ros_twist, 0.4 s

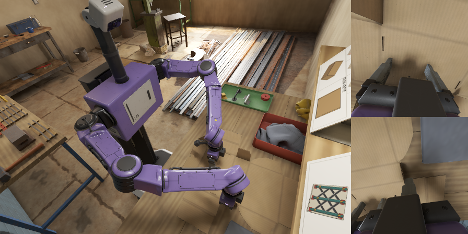R 635 -163 75, 0 -1 -100, 3 -100 1, 0. L 520 23 16, 9 0 -100, 4 -100 0, 90. Base. Camera 649 -418 815, -44 56 -71, 85 51 -13

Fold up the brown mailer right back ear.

right_twist: {linear: {x: -0.003, y: 0.135, z: -0.078}, angular: {x: 0.00, y: 0.00, z: 0.00}}
right_gripper: {position: 0.000}
left_twist: {linear: {x: 0.000, y: 0.000, z: 0.000}, angular: {x: 0.00, y: 0.00, z: 0.00}}
left_gripper: {position: 0.090}
cmd_vel: {linear: {x: 0.000, y: 0.000}, angular: {z: 0.000}}
